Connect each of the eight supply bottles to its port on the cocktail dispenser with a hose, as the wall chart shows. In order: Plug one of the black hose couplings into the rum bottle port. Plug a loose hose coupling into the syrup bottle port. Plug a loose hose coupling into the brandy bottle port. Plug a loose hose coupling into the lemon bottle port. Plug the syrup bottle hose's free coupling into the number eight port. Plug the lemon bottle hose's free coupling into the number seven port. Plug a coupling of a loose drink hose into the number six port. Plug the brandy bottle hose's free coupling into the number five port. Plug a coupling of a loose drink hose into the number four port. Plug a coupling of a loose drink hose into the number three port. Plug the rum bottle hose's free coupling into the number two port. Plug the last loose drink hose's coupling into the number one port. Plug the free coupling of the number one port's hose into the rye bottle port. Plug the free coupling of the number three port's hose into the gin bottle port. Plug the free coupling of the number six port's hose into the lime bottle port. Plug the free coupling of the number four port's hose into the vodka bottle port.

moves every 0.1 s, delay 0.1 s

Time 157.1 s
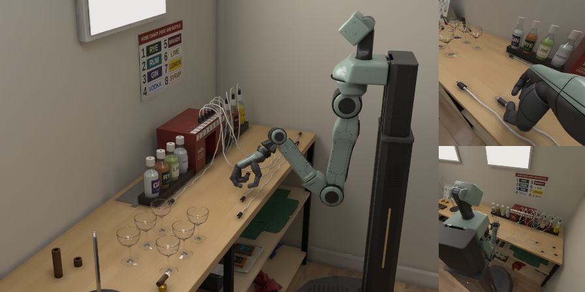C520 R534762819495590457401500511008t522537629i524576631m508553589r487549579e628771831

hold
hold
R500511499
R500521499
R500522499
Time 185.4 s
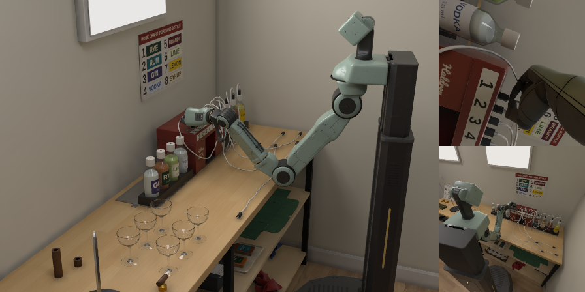C520 R476713901486529595401491488000t522543628i525566629m508553579r487550572e577752840

Rt500495501i499508501m500500508r500499506
R500500500i499502501m500500503
Rm500500502
Ri500499500
hold
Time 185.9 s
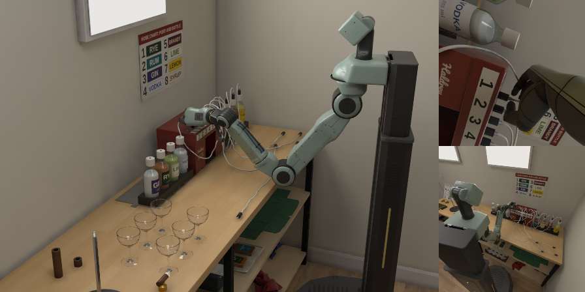C520 R476713901486529595401491488007t522537629i524575631m508552590r487549579e577752840

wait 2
R502492489498500500500
R504485477495501501500
R508484468490501501500
R511490463485502501500
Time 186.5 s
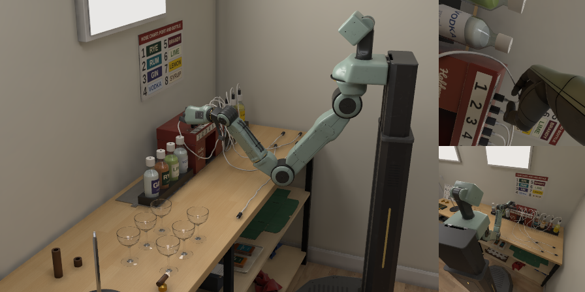C520 R477710896486532594401489489007t522537629i524575631m508552590r487549579e575751838

R514498459482502502500
R516506457481502502500
R518512457482503502500
R519517456483503502500
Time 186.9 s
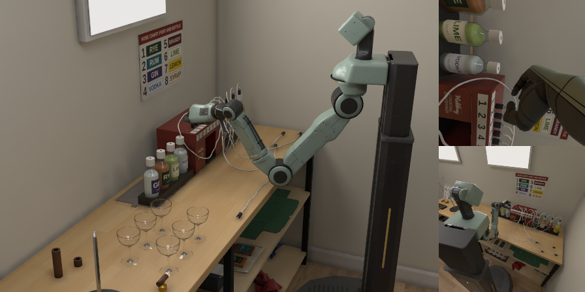C520 R483710878486554583401484494007t522537629i524575631m508552590r487549579e571749833

R519520457484502501500
R519522459484502501500
R519524460484502502500
R520526460484502502500
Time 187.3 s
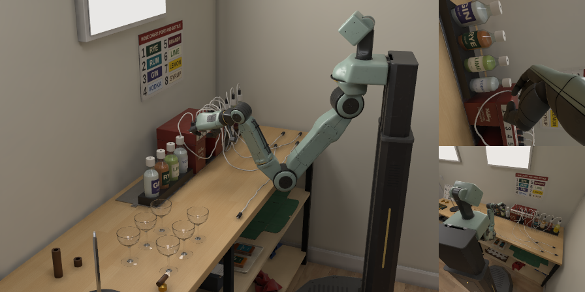C520 R492720856486574566402480502007t522537629i524575631m508552590r487549579e577753824

R520526460484502501500
R520525461484502501500
R520526461484501501500
R520526461484501501500
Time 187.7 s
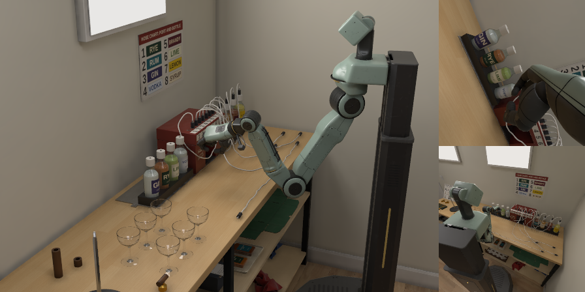C520 R499730840485585550403478508007t522537629i524575631m508552590r487549579e584757821

R520524461484502501500
R521524460485502501500
R522523460485501501500
R522521460484501500500
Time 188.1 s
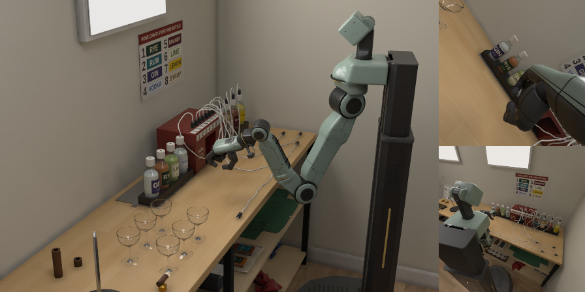C520 R508741822483594530404478515007t522537629i524575631m508552590r487549579e595763818

R522519459484502500500
R523519459484502499500
R524518459484502498500
R523518460483502498500
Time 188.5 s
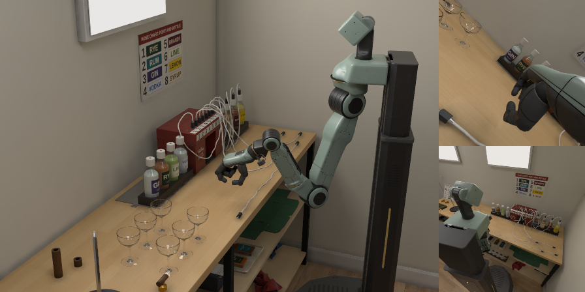C520 R519751801484598505404483524007t522537629i524575631m508552590r487549579e609767817

R521518465483503497500
R518519471483503495500
R512518482485503495500
R505515492489502495500
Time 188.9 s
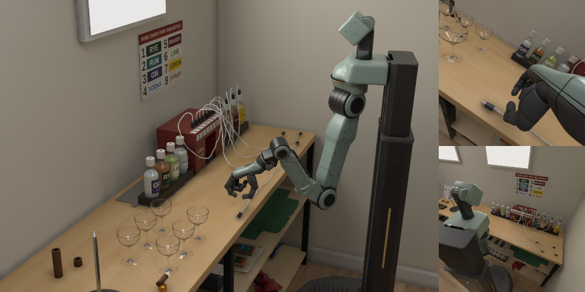C520 R528758786487598484405492530007t522537629i524575631m508552590r487549579e615769818

R501508498493501497500
R500502500
R500500500
R500500500
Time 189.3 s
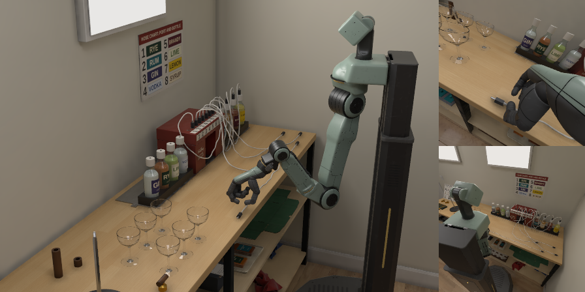C520 R529762784491596474406500533007t522537629i524575631m508552590r487549579e618770821

R500502500
R499511500
R499519500
R500521500501501500500
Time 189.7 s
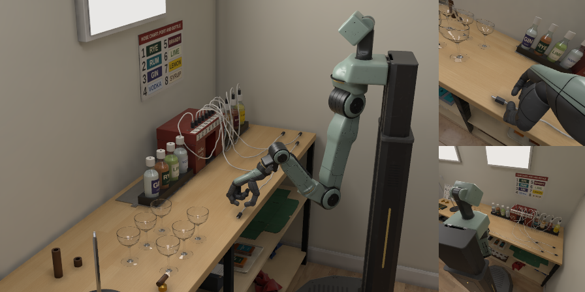C520 R529766783491596474405500533007t522537629i524575631m508552590r487549579e621770822

R500518501
R500514500
R500510500
hold
